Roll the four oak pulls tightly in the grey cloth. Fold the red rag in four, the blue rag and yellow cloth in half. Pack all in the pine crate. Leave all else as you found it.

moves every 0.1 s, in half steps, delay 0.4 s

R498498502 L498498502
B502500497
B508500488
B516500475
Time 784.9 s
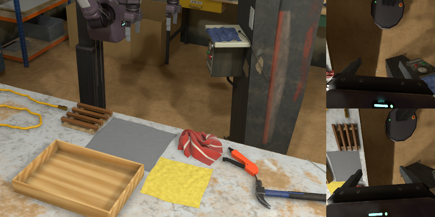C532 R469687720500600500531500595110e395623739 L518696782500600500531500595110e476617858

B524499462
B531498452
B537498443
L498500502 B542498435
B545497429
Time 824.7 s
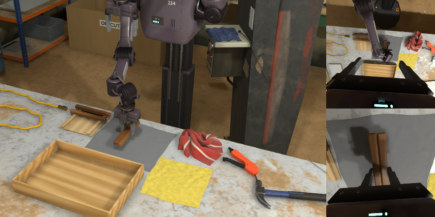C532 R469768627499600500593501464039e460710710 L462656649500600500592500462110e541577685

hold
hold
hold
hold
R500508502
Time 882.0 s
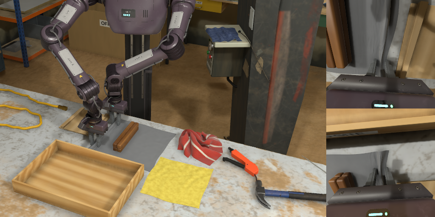C532 R434777615500600500407500536023e388665656 L451777659500600501407499537022e516671656

R504500502500500500497 L506502501500500500497
R504500502 L506502501
R504500502500500500497 L506502501500500500496
R506500501 L506502501
R506500499500500500497 L506502501500500500497
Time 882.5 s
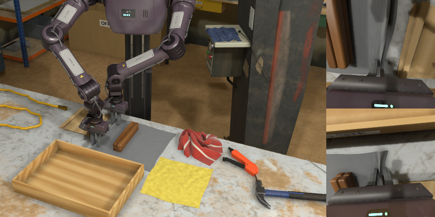C532 R434777615500600500407500536013e389666655 L452777659499600501407499537014e517671656

L506502499
R504500502500500500497 L506502499498500498497
R504500502
R504500502 L504502502500500500500
R504500500 L506502501
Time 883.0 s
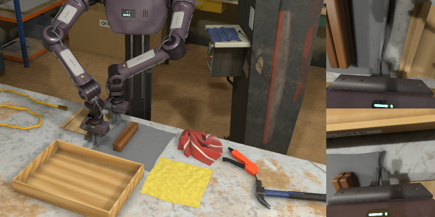C532 R435777615500600501407500536005e389666655 L453777659499600501407499537003e518671655

hold
R504500502498500500506 L506502501500500500506
R502500502
hold
hold
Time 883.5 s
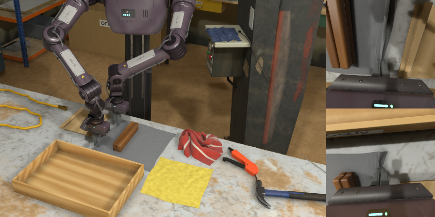C532 R436777615500600501407500536002e390666655 L453777659500600500407500537002e518671655

hold
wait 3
Re503518508
Re500534520
Re501540524
Re503540526 L502502502
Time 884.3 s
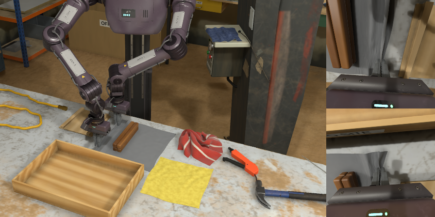C532 R436777614500600500407500536002e390666655 L454777659499600500407499537002e519671655

Re505540526
Re507538525
Re509538525
Re513538527
Re515536526
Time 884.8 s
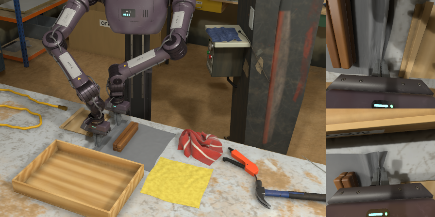C532 R436777614500600500407500536002e389675662 L454777658500600500407500537002e519671655

R502500502e517534526
Re519534526
Re523532528
Re525532527
Re525530527
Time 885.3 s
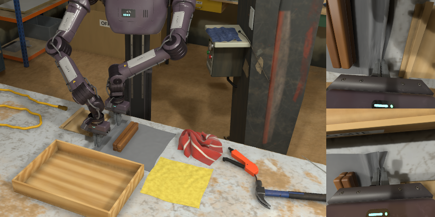C532 R436777614500600500407500536002e391685670 L454777658500600500407500537002e519671655

Re527528527
Re529526527
Re529526527
Re531524529
Re531522527
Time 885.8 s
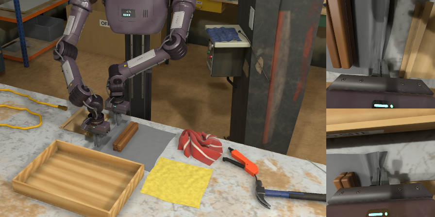C532 R436778614500600500407500536002e396694678 L454777658500600500407500537002e519671655

R504494500e524514517 L504496502
R506488499 L504488500
R508480497 L504482500
R508478499 L504480502
R512478499500500504500 L508480499500500502500
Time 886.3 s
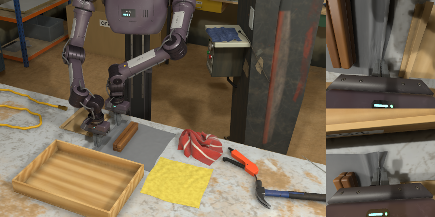C532 R436777615500600500407500536002e402699685 L454777659500600500407500537002e519671655

R516478496503500508500 L512478499503500506500
R518476496503500510500 L516478496503500510500
R518476496503500510500e535498486 L518480496503500510500
R516478496503500510500e537498488 L516480498505500509500
R514478498505500509500e535496488 L514478498505500509500
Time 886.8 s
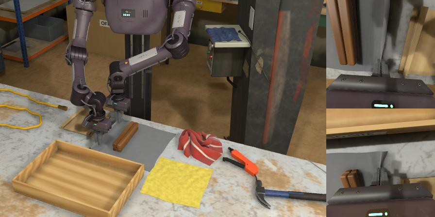C532 R438772614497600501407497536002e407700685 L455772658498600501407498537002e523668653

R516480496505500511500e532492482 L518480496505500511500
R521484494503500512500e527488475 L521486494505500511500
R523486493504500514500e525484469 L523488493506500513500
R523486493506500513500 L523486493504500514500
R523484493505500511500 L523486493503500512500
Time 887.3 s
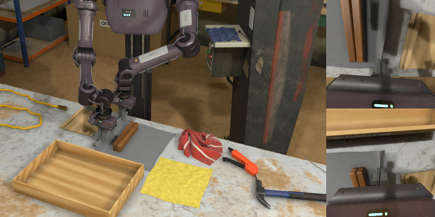C532 R442767612488599505408487536002e417699682 L460767656488599505408487537002e535665651

R523486493503500512500 L523488493505500511500
R523490493503500512500 L523492493505500511500
R523496493503500510500 L523496493503500512500
R523498493503500510500 L523500493503500510500
R521498494503500510500 L523502493505500509500
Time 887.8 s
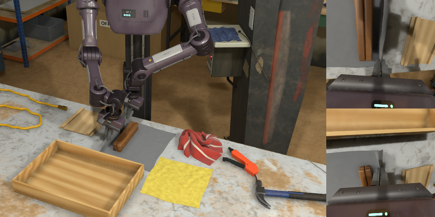C532 R449763609476597509410475535002e424695675 L466763654477597509410475536002e549663653

R518500496503500506500 L518502496503500508500
R512502499500500504500 L512504497503500506500
R508504499 L510506499
R508504499500500502500 L508504499500500502500
R508504499502500504500 L508504499500500502500
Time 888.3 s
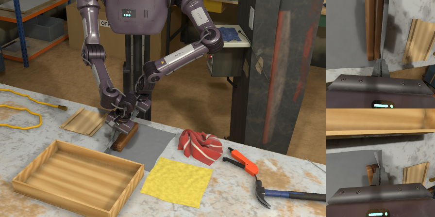C532 R455763607468594513412466534002e428690669 L472763651468594513413466535002e557662655

R510502499 L510506499502500504500
R506502501 L508504499
hold
hold
hold
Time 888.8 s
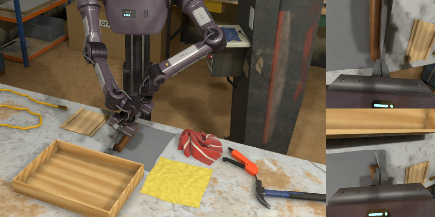C532 R457765606465593514414463534002e431686665 L474765650466593514414463535002e561662657

hold
R498496502500500502500
R496496502 L498500502
L496500502
R496498504
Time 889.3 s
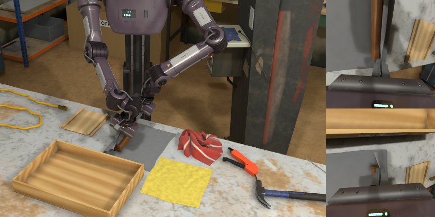C532 R458765606465593514413463534002e432685664 L475765650465592514414462534002e562662657

hold
L498498502
hold
R500498504 L500498502
R504498502 L504500500
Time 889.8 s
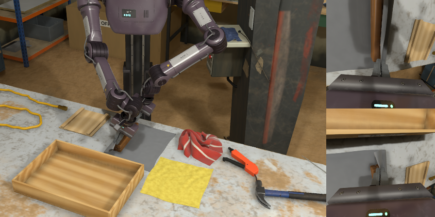C532 R458765606465592514414462534002e432685664 L475765650465593514414462534002e561663657

R506498499 L508500499
R508500499 L510500499
R508500499 L510500499
R508498499 L508500497
R506498501 L506500499
L504500502
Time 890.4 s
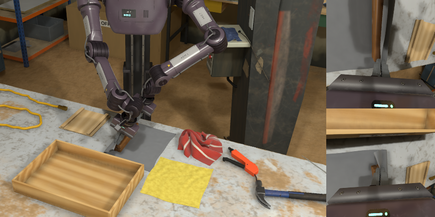C532 R459766605464592514414462534002e433684664 L476765650465592514414462534002e562662657

hold
hold
R500496502500500500490 L502498500500500500490
R504496502500500500540 L506498499500500500540
R506496499500500500540 L506498499500500500540
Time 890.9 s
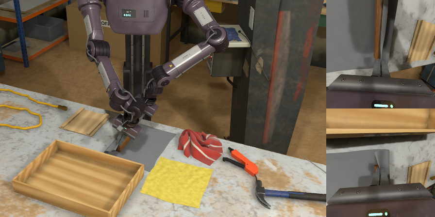C532 R461766605465592514414462534002e435682662 L478766649465592514414462534002e563662658

R506496501500500500540 L504498500500500500540
R504496502500500500540 L504498500500500500540
R502498502500500498536 L506498499500500500539
R502498502 L504498500
R502496502 L504498500
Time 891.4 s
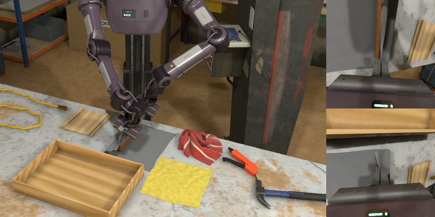C532 R462766604465592514414462534007e436681661 L479765648465592514414462534005e564662658

R504496502 L504498500
R504498502 L504500500
R502498504 L504500500
R502496504 L504498500
L502498500
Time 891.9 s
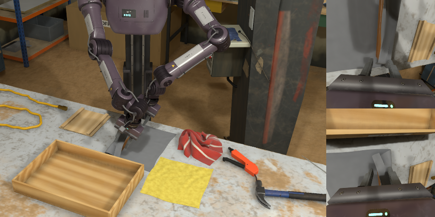C532 R464766603465593514414462534043e437679661 L481765648465592514414462534044e565661659

hold
hold
hold
hold
hold
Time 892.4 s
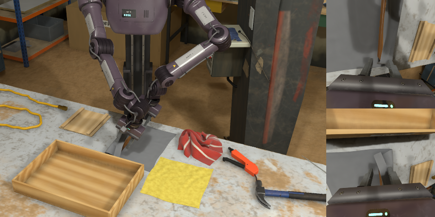C532 R465766603465593514414462534043e438678660 L482765647465592514414462534044e566661659

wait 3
Re500504504
Re495516513
Re496520517
Re496518517
Re498516514
R496496504498500500534 L498496502
R497486506495500494500 L500484502e501486494
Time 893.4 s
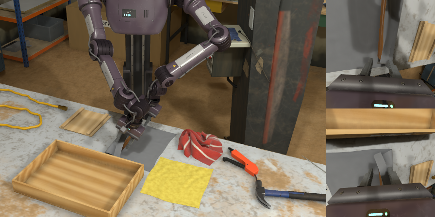C532 R465766603465593514414462534043e437682663 L482765647465592514414462534044e566661659

R495474507495498489500 L502472500
R493470509494500485500 L500466500
R495472511494500485500 L504466504
R496482521494500485500 L516466512
R497492530494500487500 L526466519
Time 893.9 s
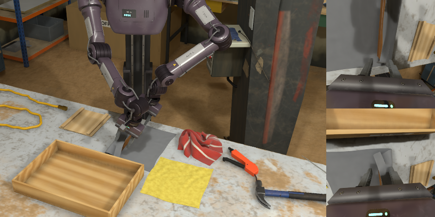C532 R465764603468594512413466534056e435687668 L482763647465592514414462534044e566660658

R498496538494500487500 L533466522
R500496538494500487500 L533464520
R498496536494500487500 L531466521
R498496536496500486500 L529468523
R503502542497500488500 L531470523
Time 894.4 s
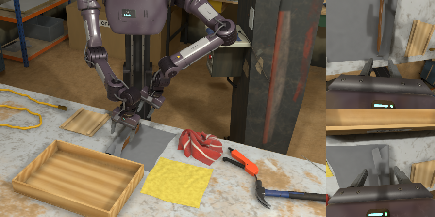C532 R464759608482598507409480535077e430697679 L486754650465592514414462534044e572654660

R509506547495500489500e490516555 L531474525
R510508551495500489500e488516556 L531478527
R507508547497500490500e491510545 L529480525
R503504528e497504525 L516488514
L502496504
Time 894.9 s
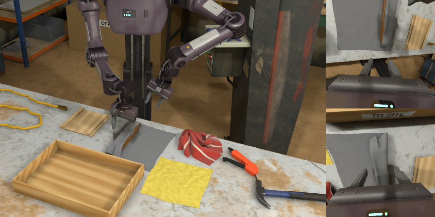C532 R465759620495600502407495536077e427705698 L496745656465592514414462534044e584648668

hold
hold
L498498502
hold
R500500504
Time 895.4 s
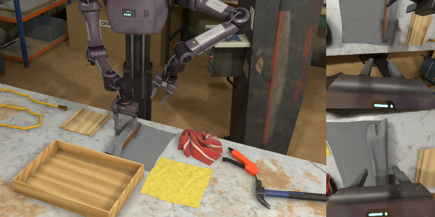C532 R466760626499600500407499536077e426706704 L500742659465592514414462534044e588646672

hold
hold
R498502500
R498520500
R498536500
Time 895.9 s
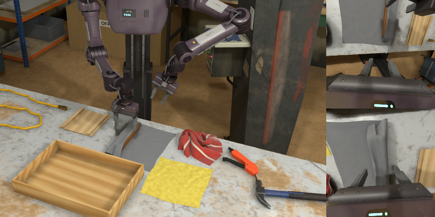C532 R466760626499600500407499536077e426706704 L501742659465592514414462534044e588646672

R498544500498502498500
R500542500
R498532502
R500520502
R498518502
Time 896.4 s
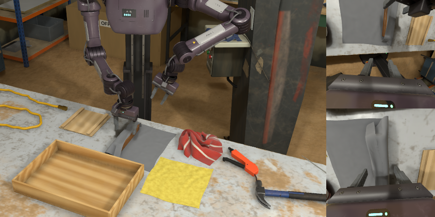C532 R466767626500600500407500537077e423706703 L500742659465592514414462534044e588646672

R498516502
R498516502
R498516502
R498510502
hold
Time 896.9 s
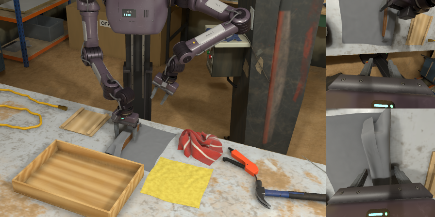C532 R466774626500600500407500537077e421706701 L500742659465592514414462534044e588646672

hold
R498498502500500500494
hold
hold
hold
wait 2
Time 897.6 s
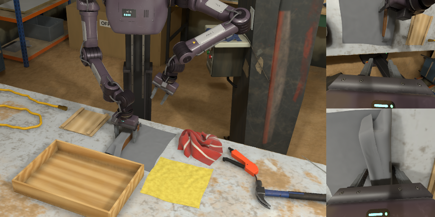C532 R466776626500600500407500537077e420706700 L500742659465592514414462534044e588646672

R498498502500500500493
hold
hold
hold
R498500502500500498493
hold
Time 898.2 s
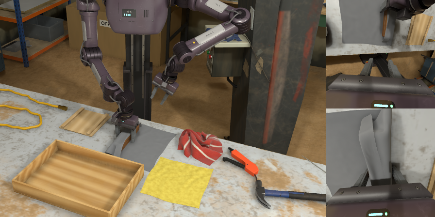C532 R466776626500600500407500537064e420706700 L500742659465592514414462534044e588646672

hold
hold
R500498502500500500493
hold
hold
hold
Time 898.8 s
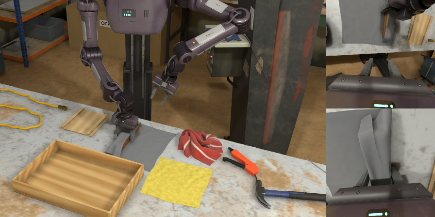C532 R466777626501600500407501537057e420706700 L500742659465592514414462534044e588646672

R498498500500500500493
hold
R498500502
hold
R498500502500500500490
R498498502500500500490
